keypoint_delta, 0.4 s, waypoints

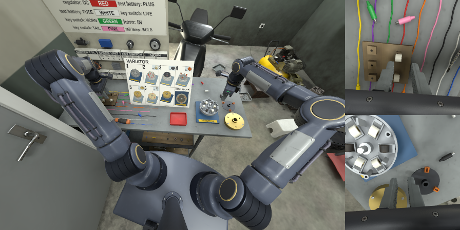R 317 550 461, 0 100 1, 46 -1 89, 17. L -434 583 511, 0 100 0, 2 0 -100, 28. Base. Head 17 59. Camera 676, 0 85 52, 100 0 0

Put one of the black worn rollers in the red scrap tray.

R411463475499500500500501499 L500500500 B500500500
